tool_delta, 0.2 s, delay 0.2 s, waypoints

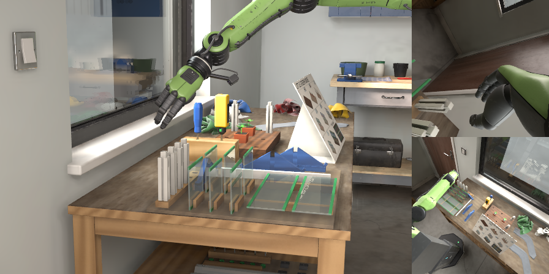R -98 225 1357, -55 82 15, -26 0 -96, 34, tips 15 22 125, 24 71 126, 6 71 125, -10 41 66. Base. Camera 451, 0 19 98, 100 0 0

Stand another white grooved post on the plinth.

R527501539500501500500t500501500i500500500m500498500r500500500 B500500500
